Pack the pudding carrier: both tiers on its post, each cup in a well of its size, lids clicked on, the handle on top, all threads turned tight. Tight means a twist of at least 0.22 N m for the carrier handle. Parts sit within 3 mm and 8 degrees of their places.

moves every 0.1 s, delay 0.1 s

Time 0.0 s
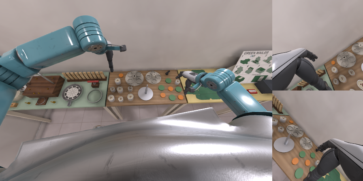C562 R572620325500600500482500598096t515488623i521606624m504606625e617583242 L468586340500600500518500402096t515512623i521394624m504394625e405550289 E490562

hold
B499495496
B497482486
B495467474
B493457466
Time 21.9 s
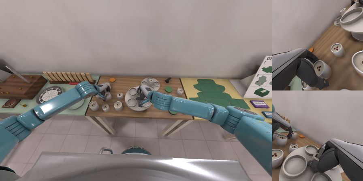C553 R505624332462591515489480597018t527528624i520561625m505561622e596583277 L447637342500600500484500401067t515494625i521412625m504412625e391583267 E502553

R500507500
R500506500
R500506499e500500500
R499506499
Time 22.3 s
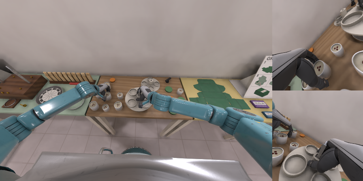C553 R505627332462591515489480597018t527528624i520561625m505561622e595584276 L447637342500600500484500401067t515494625i521412625m504412625e391583266 E502553

R499506500t497523493i500485495
R499506500
R499506499
R500505499t497521493i500486495
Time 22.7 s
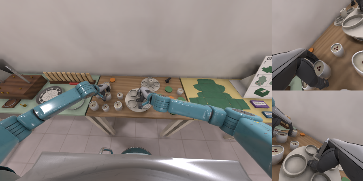C553 R505629332462592514489480597017t528529624i520561625m505561622e595585276 L447637342500600500484500401067t515494625i521412625m504412625e391583266 E502553

R500506500t497520494i500487495m500492497
R499507500t496519494
R499506500t496518494i500488495m500493497
R500504499t495518495i500489496
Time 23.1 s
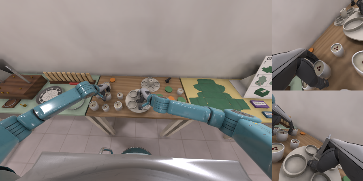C553 R505632332462592514489480597017t528529624i520561625m504561622e595586275 L447637342500600500484500401067t515494625i521412625m504412625e391583266 E502553

R500505499t495517495
R500506500t496519494i500487495m501492496
R500506500t496520494
R500506500
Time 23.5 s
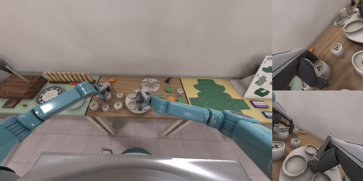C553 R505634332462591514489480597018t527528624i520561625m504561622e594587274 L447637342500600500484500401067t515494625i521412625m504412625e391583266 E502553

R500505500t497521493i499486495
R500505500t497522493m501491496
R500506499
R500506499
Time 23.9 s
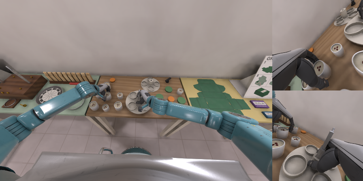C553 R505637332462591514489480597018t527528624i519561624m505561622e594588274 L447637342500600500484500401067t515494625i521412625m504412625e391583266 E502553

R500506499
R500506499i501487495
R500504499
hold
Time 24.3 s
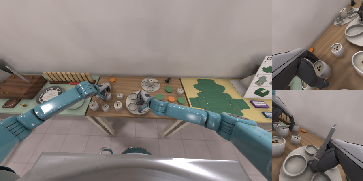C553 R505639332462591515489480597018t527528624i519561625m505561622e593589273 L447637342500600500484500401067t515494625i521412625m504412625e391583266 E502553

hold
R499501500t496520494m500492496 Li500501500m500501500
Rt498509498i500494498m500496499 Lt500495500i500507500m500507500
Rt500499500i500501500m500501500 Lt500490500i500512500m500512500
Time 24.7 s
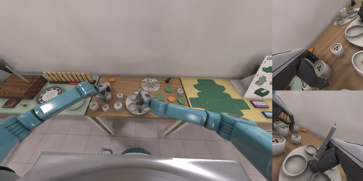C553 R505640332462591514489480597018t528528624i520561625m505561622e593589273 L447637342500600500484500401067t515494625i521412625m504413625e391583266 E502553

Ri500501500 Li500512500m500512500
Rt500498500i500502500m500502500 Lt500490500i500499500m500505500
Rt499498500i500502500m500502500 Lt500500499i500501500
Rt499496500i500504500m500503500 Lt501483497i500512498m500505498
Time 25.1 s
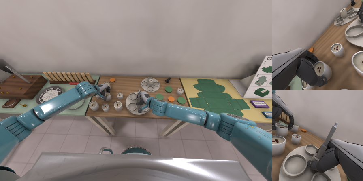C553 R505640332462591514489480597022t528527624i520564625m505564623e593589273 L447637342500600500484500401049t515486625i521420626m504423626e391583267 E502553

Rt493489500i500510500m500511501 Lt502468492i499524495m500512497
Rt490488501i500510501m500511502 Lt503459486i499528492m500515495
Rt487487501i501511501m499508502 Lt503461488i499526493
Rt486489500i501511501 Li499528493m501516496
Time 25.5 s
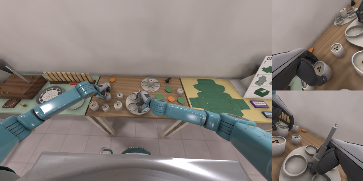C553 R505639332462591515489480597035t524521624i520568624m505574624e593589273 L447637342500600500484500401044t515483624i521423625m504425625e391583267 E502553

Rt486491500i501511501 Lt503465490i499526494m501514497
Rt487492499i501505500 Lt502470492i499522495m501512497
R504499500500500501500t487493500i500499500 L500494500t501476495i499517497m501510498
R505492500501500504500i500497500e509496499 L501485500500501500500t501484497i499512498m501507498
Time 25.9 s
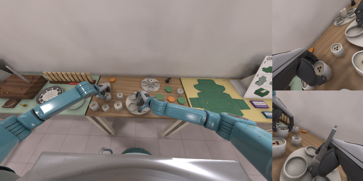C553 R504639332461591515489480597045t517517624i521579625m504575625e593589273 L447637342500600500484500401045t515484624i521424626m504425625e391583267 E502553

R505484500501500504500t492496500i500497500 L507473501500502500500t500492499i499507499m500504499
R505478500t498499500i500498500 L514465500500503500500t500493499i499506499m500504499
R509482502499499498500t503503501 L528470500500503500500t500491499
R514490505498499493500t508505501 L541483499500503500500t501485498i500509499m501505499
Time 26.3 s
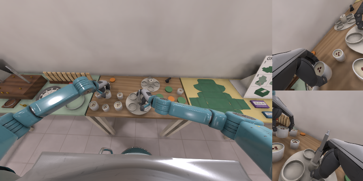C553 R506632332458589515490479597049t506512624i521576625m504575625e597586273 L450627342500600500481500402047t515486624i521424626m504425625e390580269 E502553

R516498506498499490500t508505501 L549494499500504500500t502476496i500514497m501508498
R517501506498499489500t506504500 L551500499500504500500t502471494i500518496m501510497
R525503508497498488500 L551503499500504500500i499518496e536510519
R537506511496498488500 L551503499500504500500e537508518
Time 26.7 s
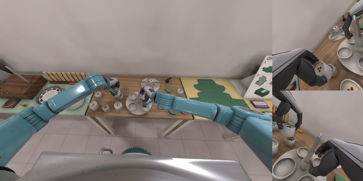C553 R513630334469594512486483598044t514516625i521576625m504575625e599581277 L469623342500600500476500403045t515485624i522424625m504425625e403585277 E502553

R545507513496498488500 L548503499500504500500t502474495e536507515
R546507513496498488500 L545503499500504500500t502475495i499516497e535506512
R544506513496498488500 L532503499t502476495m500509498e525503508
R540507512496498489500 L516504499t501477495i499515497
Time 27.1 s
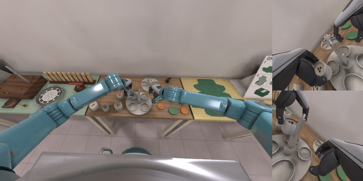C553 R531633339486599506481491598043t515518624i521576625m504575625e606573278 L489625342500600500470500405045t515485625i521424625m504426625e418588284 E502553

R528506508497499491500 L506504500500501499500t501477496m500508498
R515505504499499495500 L504504500t501478496i499514497
R506505502499499497500 L503503500t501479496
R504505501 L502501500
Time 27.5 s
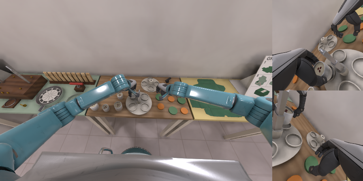C553 R544636342498600502478498598043t515518624i521576625m504575625e609569278 L495627341500600500469500405045t515485624i521424625m504426625e422589285 E502553

R502503501500500499500 L501500500
R502502500500500499500
hold
hold
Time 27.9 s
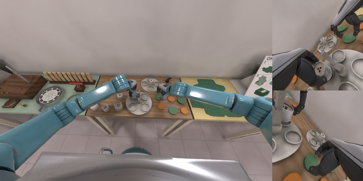C553 R545637343500600501478499598043t515518624i521576625m504575625e609569278 L495627341500600500469500405045t515485624i521424625m504426625e422589285 E502553

R499500501t500499500i500501500m500502500 L501503502
R499500501499500500500t500493500i500507500m500507500 L501507504501500500500
Rt500488500i500512500m500513500 L500508503
Rt500486500i500513500m500513500 L500507501
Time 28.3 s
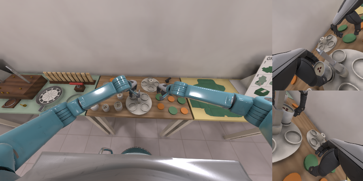C553 R545638343501600500478500597055t515512625i521582626m504582625e608569278 L495629343500600501469501405045t515485624i521424625m504426625e423590284 E502553

L500507500
Rt500495500 L500508500
L500506500
R501501500 L500504500
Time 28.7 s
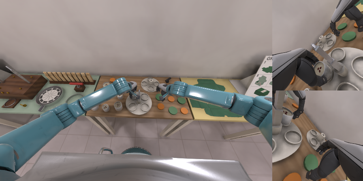C553 R545638343501600500478500598072t515503625i521590625m504590625e608569278 L495632343500600501469501405045t515485624i521424625m504426625e423590284 E502553

R501504500e500498501
R500509500
R499511500
R500512499
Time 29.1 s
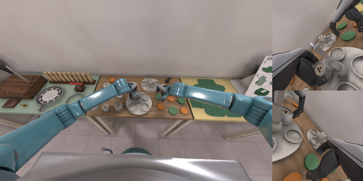C553 R545640343501600500478500598073t515503625i521590625m504590625e608569279 L495633343500600501469501405045t515485624i521424625m504426625e423591283 E502553

R500509500
R500507500 Lt501477496
hold
hold
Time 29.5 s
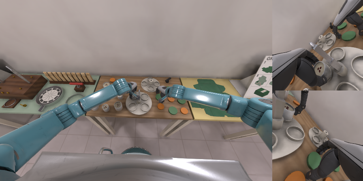C553 R545644343501600500478500598073t515503625i521590625m504590625e607571278 L495633343500600501469501405045t515485624i521424625m504426625e423591283 E502553

hold
Rt500504500i500495500m500495500 L500501500t500489499i500507499m500504499
Lt499500500i500501500m500501500
Rt500504500i500495500m500495500 Lt500501500i500499500m500499500
Rt500504500i500495500m500495500 Lt500501500i500498500m500498500
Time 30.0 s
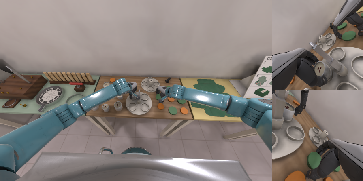C553 R545644343501600500478500598066t515506625i521586625m504586625e607571278 L495633343500600501469501405048t515487625i521424626m504425625e423591283 E502553

Rt500504500i500495500m500495500 Lt500501500i500498500m500497500
Rt500504500i500495500m500495500 Lt500502500i500497500m500497500
Rt500504500i500495500m500495500 Lt500507500i500492500m500490500
Rt500504500i500495500m500495500 Lt500507500i500491500m500490500
